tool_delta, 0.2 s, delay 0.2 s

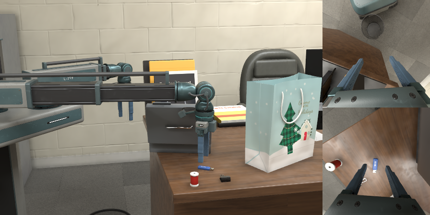R 146 506 1255, -1 100 0, 39 0 92, 57. L -187 506 1799, 0 100 0, -65 0 76, 80. Camera 556, 0 25 97, 100 1 0

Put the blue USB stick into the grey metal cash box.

R500500503 L500500503
